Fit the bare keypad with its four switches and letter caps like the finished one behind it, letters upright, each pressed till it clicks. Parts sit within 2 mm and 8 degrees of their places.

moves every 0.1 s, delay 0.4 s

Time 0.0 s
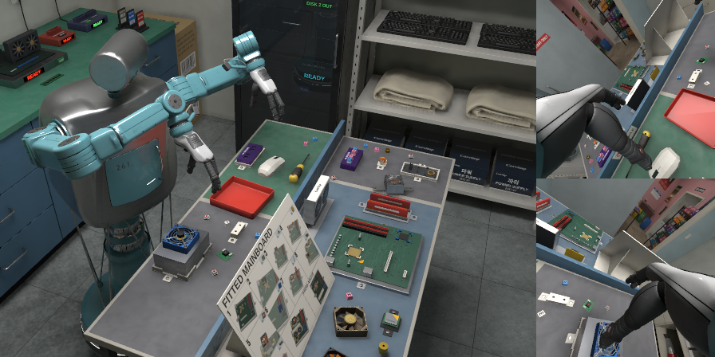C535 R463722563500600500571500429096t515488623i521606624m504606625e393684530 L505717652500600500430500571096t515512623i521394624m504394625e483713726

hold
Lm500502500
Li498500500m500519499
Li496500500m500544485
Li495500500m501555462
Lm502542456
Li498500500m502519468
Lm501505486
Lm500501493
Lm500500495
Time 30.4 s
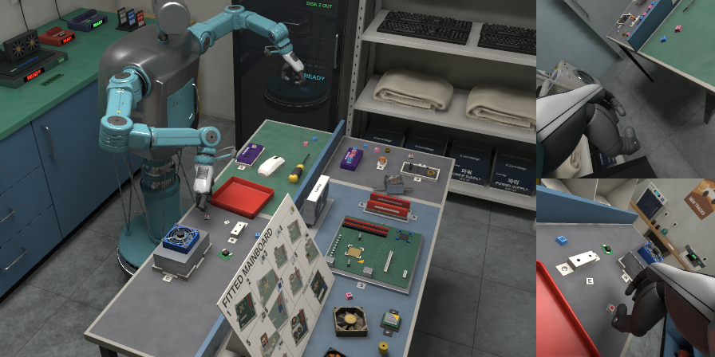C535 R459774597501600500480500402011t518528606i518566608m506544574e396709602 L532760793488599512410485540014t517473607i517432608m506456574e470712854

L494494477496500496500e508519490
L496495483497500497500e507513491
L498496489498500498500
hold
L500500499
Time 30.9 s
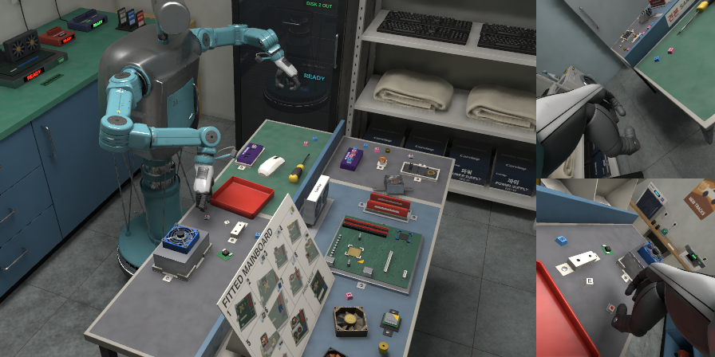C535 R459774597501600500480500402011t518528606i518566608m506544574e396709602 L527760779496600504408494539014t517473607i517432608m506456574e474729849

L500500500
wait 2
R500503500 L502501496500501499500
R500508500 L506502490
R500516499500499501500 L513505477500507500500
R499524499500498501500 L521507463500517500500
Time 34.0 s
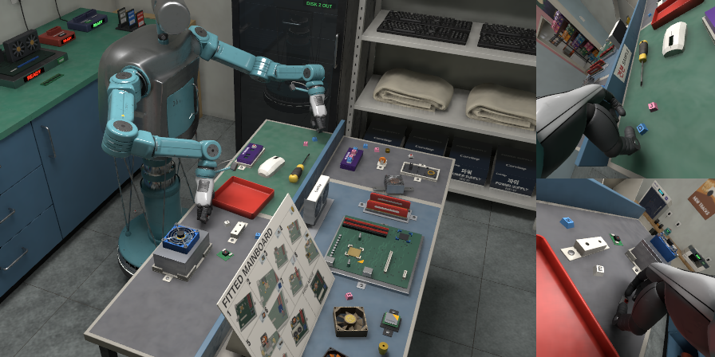C535 R459786597500600500482500402007t518532606i518563608m506544574e398714602 L555774720501600500471500596014t517473607i517432608m506456574e502744793

Rt500500499i500499499
Rt500502498i500497498m500500498
Rt501502498m500500497
Rt501504498i501496498m500500497 L500501500
Rt501505498i501495498m500500497 L500506499500500501500
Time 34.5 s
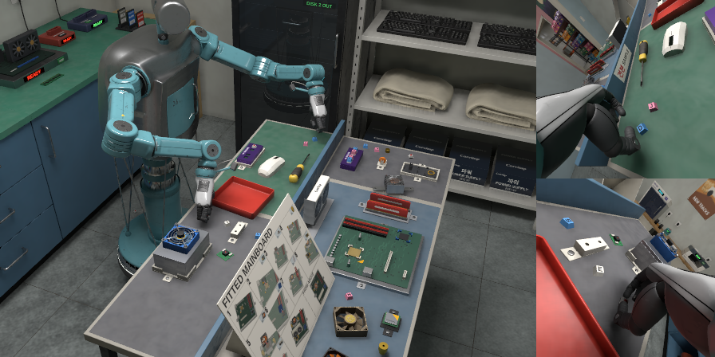C535 R459786597500600500482500402003t517533607i518558609m506544574e398714602 L555774720501600500471500596014t517473607i517432608m506456574e502744793

R500500500i501494498m500500497 L499513499
Rt500506497i501494497m500500497 L499521498
L499525498
Ri501494497m500500497 L499522499
L500515499
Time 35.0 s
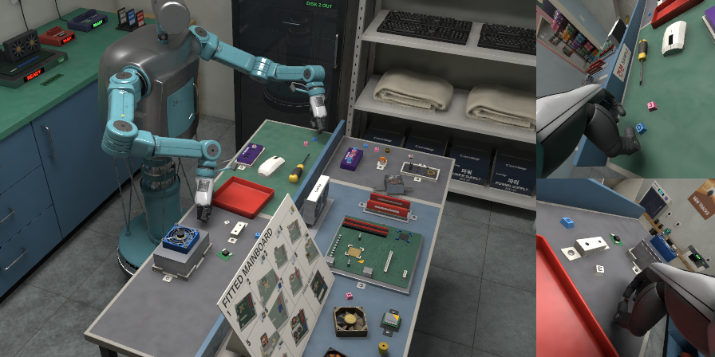C535 R459786597500600500482500402003t518533606i519558608m506544570e398714602 L555776720500600500471500596014t517473607i517432608m506456574e502744793

L500509500
Rm500500497 L500504500
hold
hold
R500493500501499500500m500501498 Lt500498500i500503500
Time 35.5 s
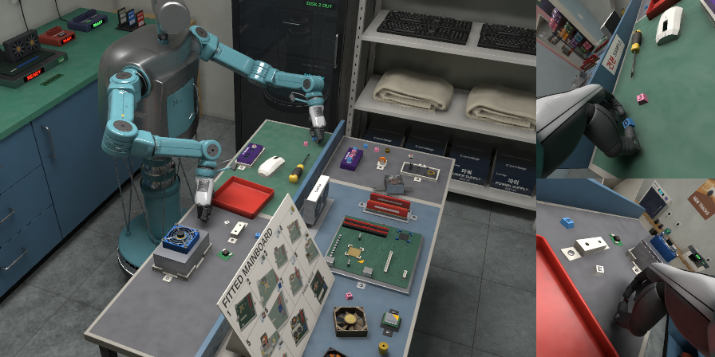C535 R459786597500600500482500402003t518533607i519557608m507544566e398714602 L555786720500600500471500596014t517473607i517432608m506456574e499748792

R500483501501497499500 L500500500t500496500i500505500
R502467506500490499500
R506457515500484500500 Lt500497500i500505500
R512465532500480500500 Lt500498500i501505500
R517480547500479500500 Lt500498500i501505500
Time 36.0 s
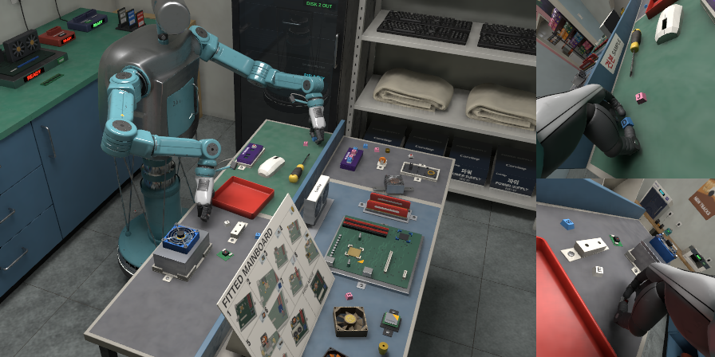C535 R459785597500600500482500402003t518533607i518557608m507544563e397713602 L555787720500600500471500596013t517473607i517433608m506456574e499748792

R520491555500478500500e528492505 Lt500498500i501505500
R521497557500478501500 Lt500501499i500501499
R521499557500478500500 Lt500499498i500503498m500500499
R520500556500479500500 Lt501496497i501504497m500500497
R520500556501479500500 Lt501494497i501505497
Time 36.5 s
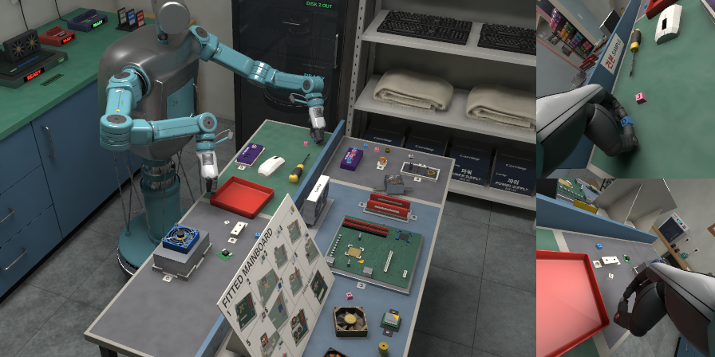C535 R465768612501600500515500401003t518533607i518557608m507545562e396708602 L555786720500600500471500596005t517468607i518440608m506456574e499748792

R520500557501479500500 Lm500500497
R521500557501478500500 Li501507497m500500497
R521500556500478500500e539496522 Lm500500497
R521500556500479500500e538495525 Lm500500497
R520500556501479500500
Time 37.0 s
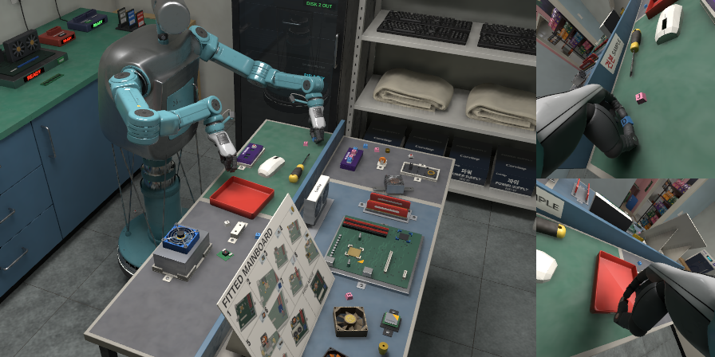C535 R475767643500600500553500415003t518533607i518557608m507545562e415706607 L555786720500600500471500596005t518468606i519440608m506456572e499748792

R520501556501478500500 Lm500500497
R520504554501479499500
R517508544500483499500 Lm500500497
R511511532500488500500
R507511519501494500500 Lm500499498
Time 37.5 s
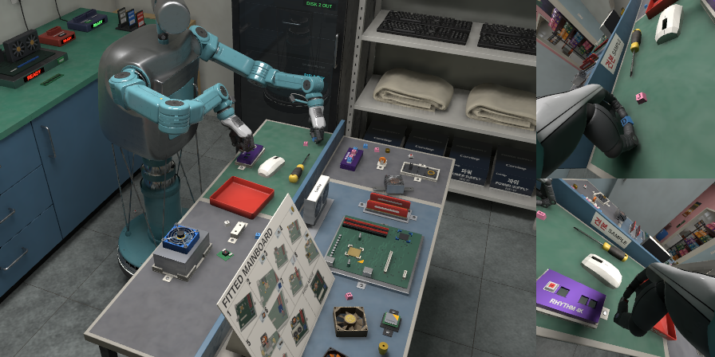C535 R486768673500600500582500442003t518533607i518557608m507545562e436705620 L555786720500600500471500596005t518468607i519440608m506456568e499748792

R504510510
R502506504
hold
R500500500
hold
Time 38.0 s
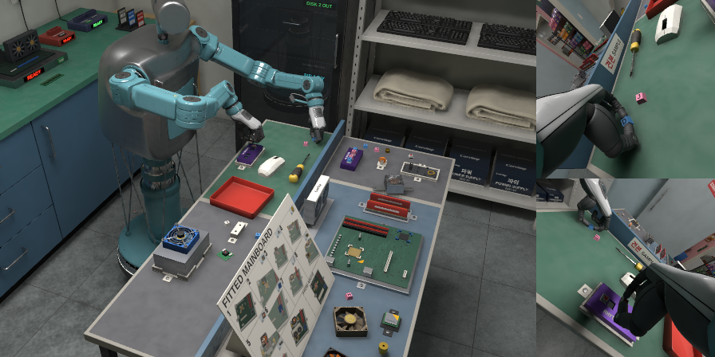C535 R493772692500600500593500462003t518533607i518557608m507545562e448708632 L555786720500600500471500596005t518468607i519440608m506456564e499748792

R500500500
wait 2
L500492500
L500481501500498499500
L499462503500493499500
L496450507500488500500
L495452510500488500500
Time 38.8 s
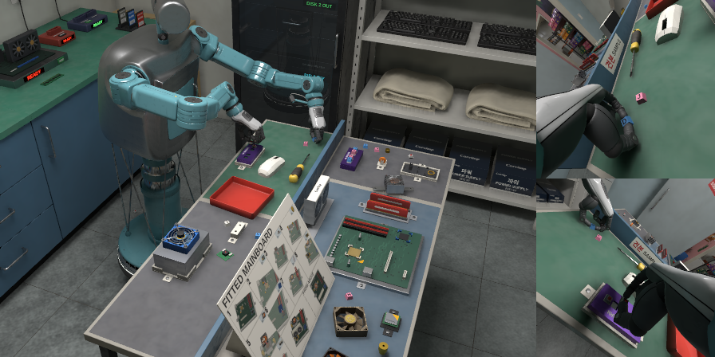C535 R493773692500600501593500462003t518533607i518557608m507545562e448709633 L555786720500600500471500596005t518468607i519440608m506455563e499748792

L495465511500491501500
L496485511
L496499509500499500500
L497505505
hold
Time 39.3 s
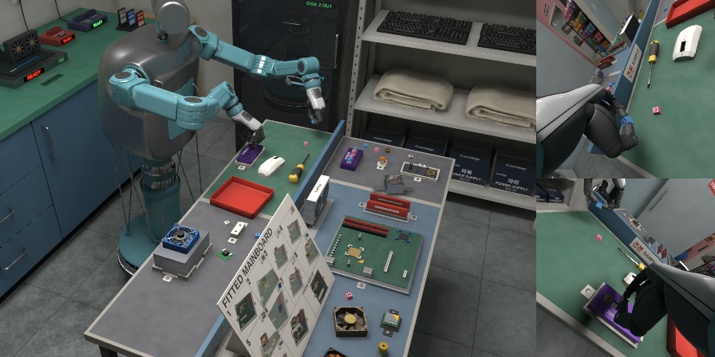C535 R493773692500600501593500462003t518533607i518557608m507545562e448709633 L553766723501600500457500590005t518468607i519440608m506455563e501743796

hold
hold
hold
R501506500499499500500
R503511500
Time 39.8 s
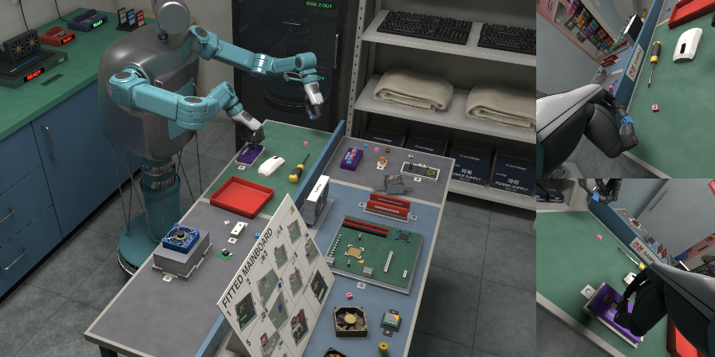C535 R493773692500600501593500462003t518533607i518557608m507545562e448709633 L552764726500600500455500589005t518468607i519440608m506455563e501743800

R502512500
R501511500
R500508500500501500500
R499506500501502501500
R499505500501503503500
R499505500501503504500
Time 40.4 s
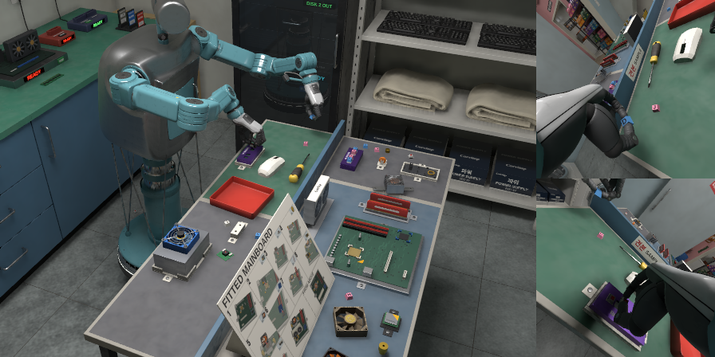C535 R494777692500600500593500463003t518533607i518557608m507545562e449711634 L552764726500600500455500589005t518468607i519440608m506455563e501743800

R499506500501502503500
R499507499501500502500
R499507499501500502500
hold
hold
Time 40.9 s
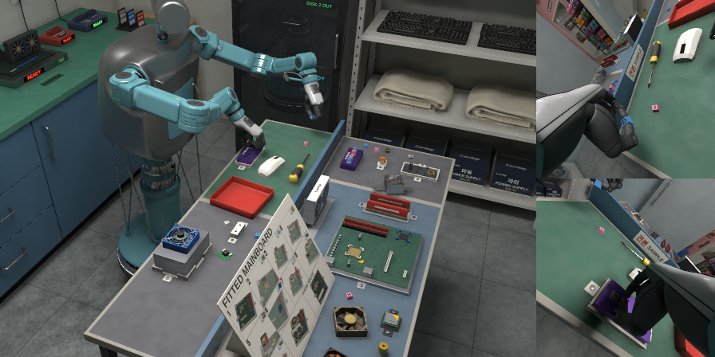C535 R493779693497600501591503459003t518534606i518558608m507545562e449713634 L552764726500600500455500589005t518468607i519440608m506455563e501743800

L501500500t499495498i501508496m500500499
R498506500t501506498i502491495m500500501
R498508500t501510496i502487493
R498510500t501512495i502486492
R498511499i503486492
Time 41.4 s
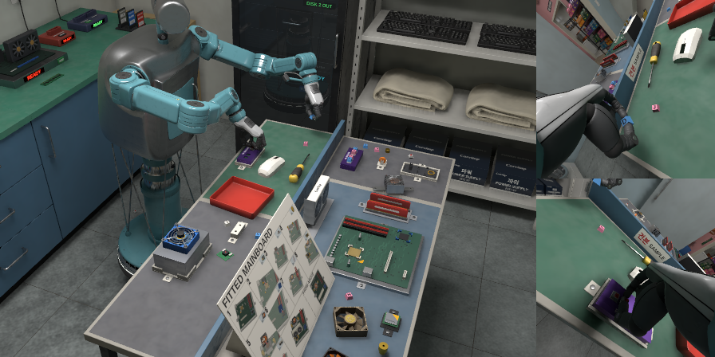C535 R494780692495600502591505459003t517534605i518559608m507545562e449713634 L552764726500600500455500589005t518468607i519440608m506455563e501743800

R497513499
R498514500t501512495 L501501500
R497514499
R496514498
hold
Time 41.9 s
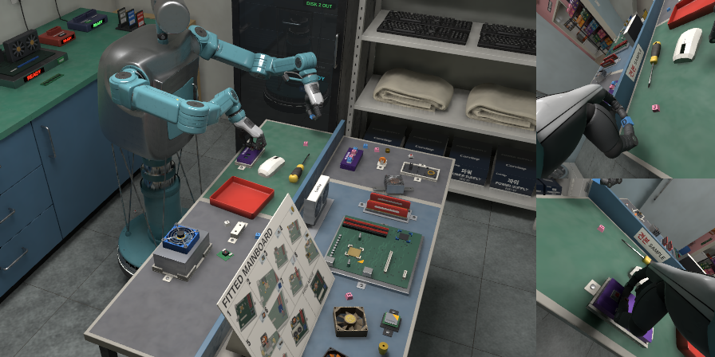C535 R493780692496600502591505459003t518534605i522558608m507545563e449713634 L552764726501600500455500589005t517468607i518441608m506455563e501743800

R497514498
hold
R497513498499500502500t502510496i501490496
R498506499498499499500t501503499i501496499 L501500500
R500500499497498497500t500499500i500501500
R500498499498499497500t500498500 L500500500
Rt500497501i500502500
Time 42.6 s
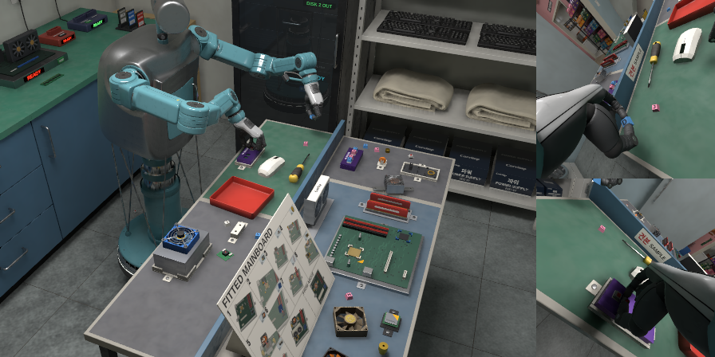C535 R494781693497600503591504459003t516534606i519558607m507545563e449714634 L552764726500600500455500589005t517468607i518441608m506455563e501743800

Rt500495500i499506500m500499502
R500499500t500495501i499507501m500499505 L499500500
R500493500t501496500m500500506 L493501497500499501500
R499484497m500500506 L484501492500497501500
R494474486500501500500m500500506 L469502484500491500500
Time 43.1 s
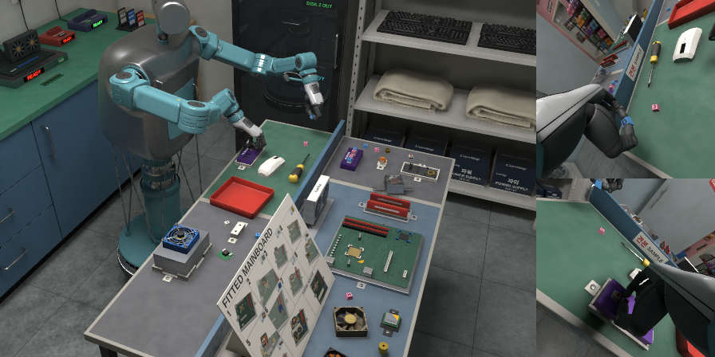C535 R494780692500600500592500461005t516532606i519559607m507545563e449713634 L552764726500600500455500589005t517468607i518441608m506455563e501743800

R488469473500502500500i499501500m500499505 L456503477500484500500
R482475459500502500500 L449503472500480500500
R479484451500502500500 L446503471500479500500
R478491448500503500500 L446503472500478500500
R478492448500503500500 L446504472500478501500
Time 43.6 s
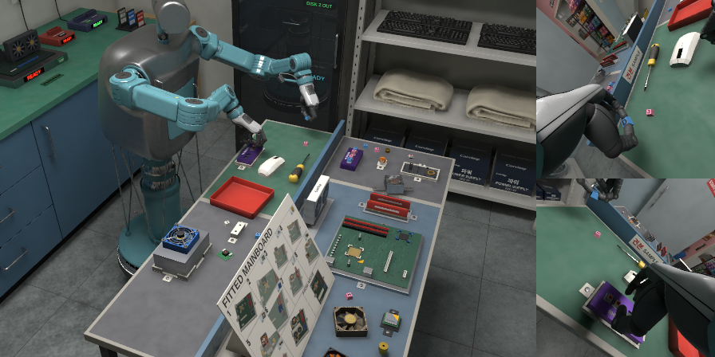C535 R493774690500600500592500460014t517527606i518566608m507544571e448709632 L545765723500600500450500586005t517468607i518441608m506455563e500746800

R478493447499503501500 L446505472500478501500
R477493447499503501500 L448506472500479500500e490507454
R477494448500503500500 L457509477500483500500e496498464
R478495449500503500500 L469511484500488500500e501493477
R482499458 L481511491500494500500e502494488
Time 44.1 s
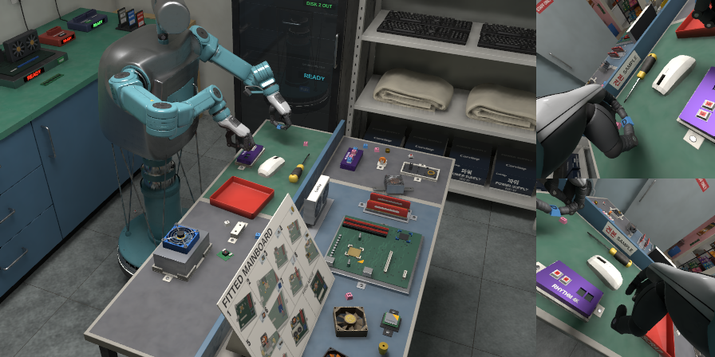C535 R482765665501600500590499456014t517527606i517567608m507543574e425704612 L517767708500600500421500561005t517468607i518441608m506455563e495754787

R487501468 L490509495e501496496
R492505479500501500500 L496506498500500501500e502497500
R495507488 L499503499e504495501
R498505495 Le505494501
hold
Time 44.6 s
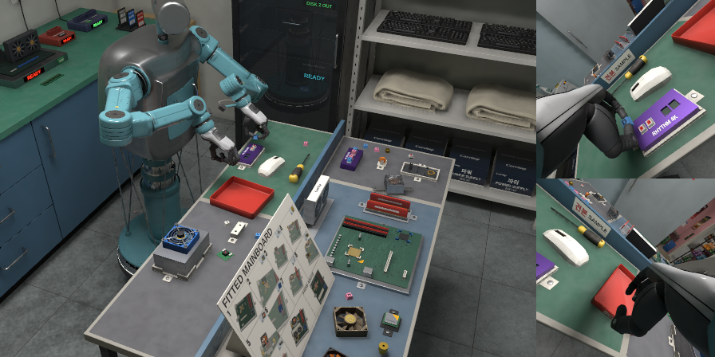C535 R471762638501600500588499452014t517527606i517567608m507543574e394705602 L496771697501600500407501538005t517468607i518441608m506455563e493754771

R500500500
Le502497501
hold
hold
hold
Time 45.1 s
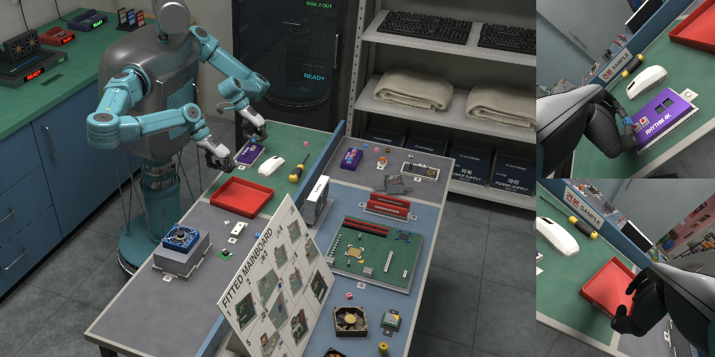C535 R468764632501600500587499451014t517527606i517567608m507543574e387707601 L495773697500600500407500538005t517468607i518441608m506455563e495752771

L500505500
L500509499500501500500e503498503
L500509499e505495504
L500507500e504495503
L500506500500499500500
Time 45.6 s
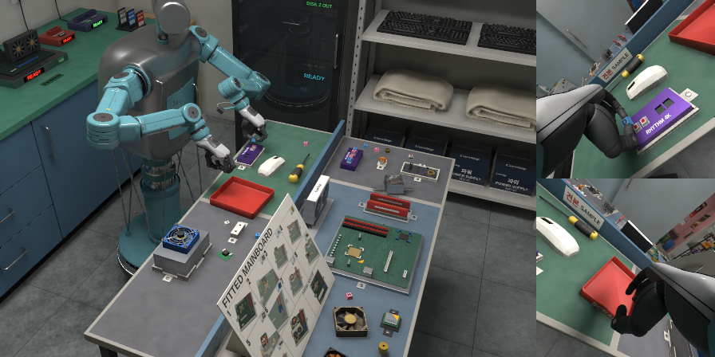C535 R468764632501600500587499451014t517527606i517567608m507543574e387707601 L495773697500600500407500538005t517468607i518441608m506455563e495751771

L500506500500497500500
L499506500500496500500
L499505501500497500500
L500503500500498500500
hold
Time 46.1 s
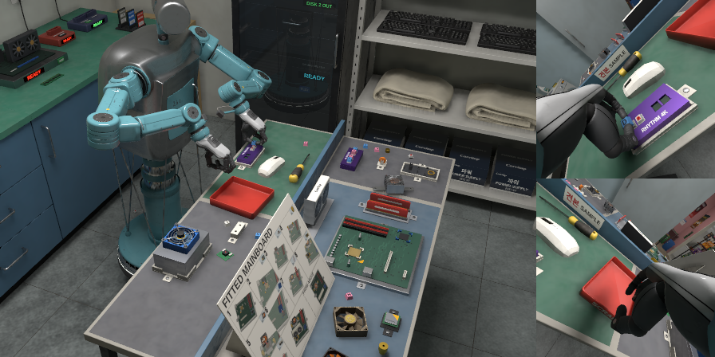C535 R468764632501600500587499451014t517527606i517567608m507543574e387707601 L495777697500600500408500538005t517468607i518441608m506455563e497750772

hold
L499505501
L499507501
L499509501
L499511502
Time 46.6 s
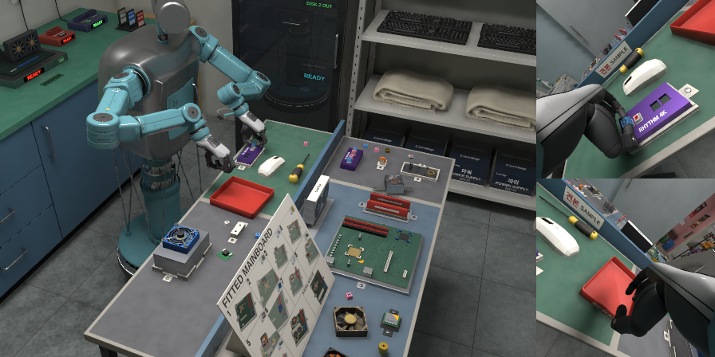C535 R468764632501600500587499451014t517527606i517567608m507543574e387707601 L495778697500600500406500534005t517468607i518441608m506455563e496751772

hold
Lt501495498i501507498
hold
hold
Rt500500501i500501502m500500501
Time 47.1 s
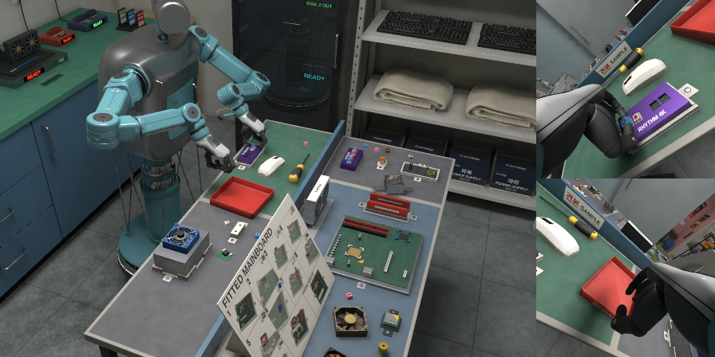C535 R468764632501600500587499451014t517527606i517567608m507543574e387707601 L495779697501600499406501533006t517468607i518440607m506455563e495752772

Rt501494509i499509511m499501512
Rt500480517i500523517m498511532
Rt499469516i502530514m498540547
Rt500468508i504525506m498559538
Rt498480501i504513500m500545518
Rt498491498i503507498m500526501
Rt498497499m500512499
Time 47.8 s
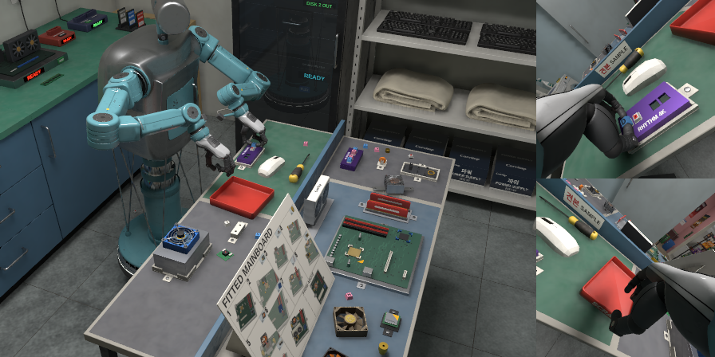C535 R468764632501600500587499451036t518515620i516584623m505547597e387707601 L495779697501600499406501534006t517468606i518440607m506455563e495752772

hold
Ri500501500
Rt500508501i500492501m500495500 L499508501t501496498i501505498
Rt500512501i500486501m500488500 L500503500501502501500t500499500i500502500
Rt500513501i500485501m500488500 L501498500501504501500t500501500i500499500
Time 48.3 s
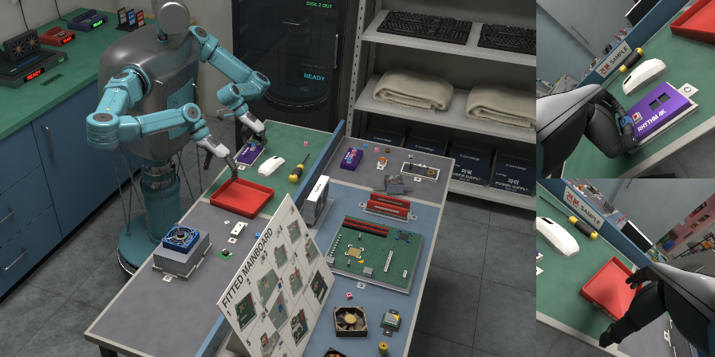C535 R468764632501600500587499451096t515488623i521605624m504604625e387707601 L495779697501600499406501534006t517468606i518440607m506455563e495752772

Rt500513500i500487500m500488500 L501497500t500502500
Rt500513500i500487500m500488500 Lt500503500i500497500
Rt500513500i500488500m500488500 Lt500503500i500497500
Rt500506500i500494500m500488500 L501498500t500503500i499495500m500501505
Rt500504500i500496500m500495500 L501491501m500501506
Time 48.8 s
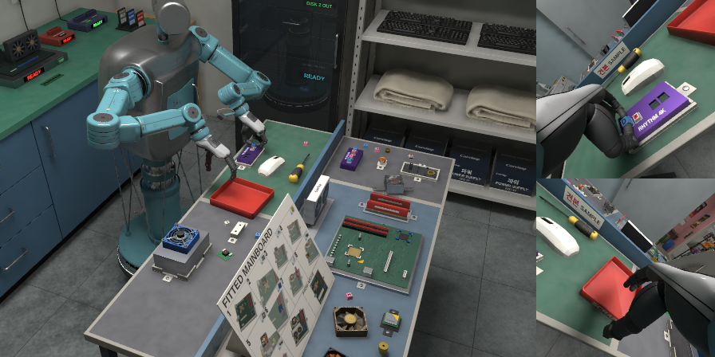C535 R468764632501600500587499451078t515500624i521591625m504595625e387707601 L495779697500600500407500537006t517469607i518440607m506455563e496752772

Rt500503500m500495500 L503483505m500500506
Rt500503500 L511475519m500500506e515480516
Rt500501500i500499500m500499500 L519471534500501500500m500500506e525464536
Rt500505500i500495500m500498500 L525472545i500499501e526453551
Rt500501500i500499500m500499500 L527475549500501500500e519451560
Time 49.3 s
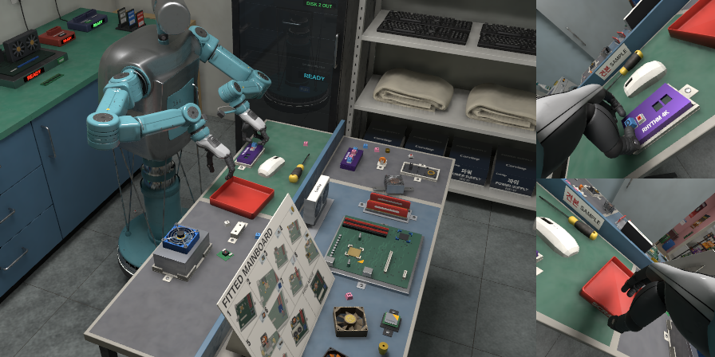C535 R468764632501600500587499451051t515513624i521578625m504579625e387707601 L496776697500600500407500537013t517473606i517434607m506456567e496751772

Rt500505500i500497500m500498500 L527476550m500500501e507462562
Rt500499500i500503500m500501500 L527477550e496475560
Ri500502500m500501500 L528478551
Rm500501500 L527480549501501500500
L523486541
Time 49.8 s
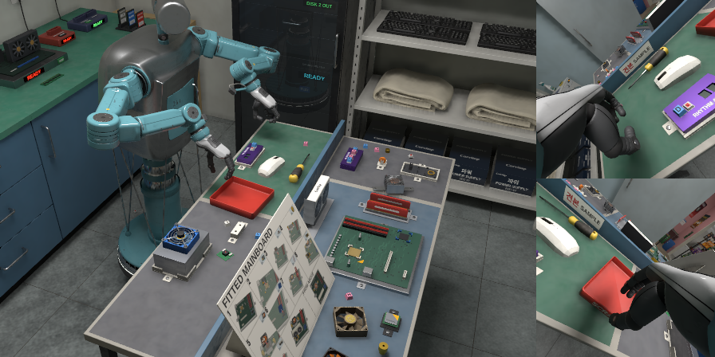C535 R468764632501600500587499451043t515517624i521575625m504576625e387707601 L507762718500600500408501538013t517473606i517433608m506456574e506732792

L517493531
L511501520
L507505511
L504504505
hold
